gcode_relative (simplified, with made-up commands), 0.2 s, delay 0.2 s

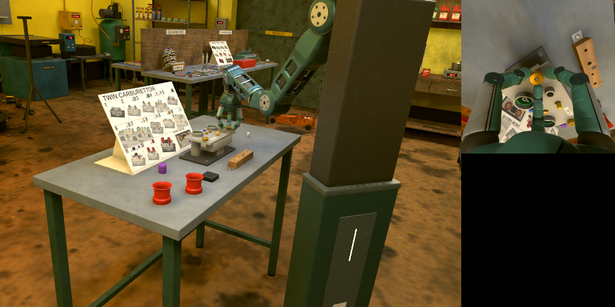R 584 91 110, -1 0 -100, -94 34 1, 29, tips 0 -23 152, 19 11 152, -20 11 152. Base. Camera -829 619 545, 87 -34 -35, -33 -94 7

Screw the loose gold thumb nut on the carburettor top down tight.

G91 G1 X0.5 Y0.1 Z0.1 A-0.1 B-0.1 C1.2 S29.8
